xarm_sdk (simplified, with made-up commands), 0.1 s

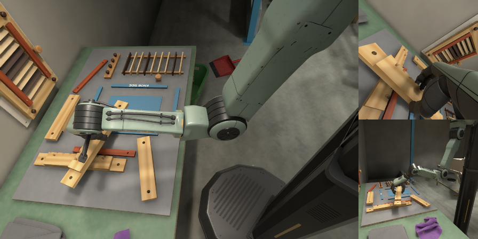R 552 340 118, 12 -27 -96, 94 34 2, 44, tips 20 24 149, 31 87 150, 8 87 150, -14 52 67. Base. Camera 16 401 746, 44 -38 -81, -74 -66 -10
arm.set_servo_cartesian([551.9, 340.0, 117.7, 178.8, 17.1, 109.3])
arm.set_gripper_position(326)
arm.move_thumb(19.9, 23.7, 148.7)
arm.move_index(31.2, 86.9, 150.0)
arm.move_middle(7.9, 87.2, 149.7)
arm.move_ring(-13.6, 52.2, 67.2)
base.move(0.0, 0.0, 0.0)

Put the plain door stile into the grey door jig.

arm.set_servo_cartesian([555.5, 315.6, 117.8, 178.9, 17.8, 94.8])
arm.set_gripper_position(218)
arm.move_thumb(21.8, 49.6, 142.6)
arm.move_index(29.9, 73.2, 147.0)
arm.move_middle(7.3, 74.4, 145.8)
arm.move_ring(-13.6, 52.3, 67.2)
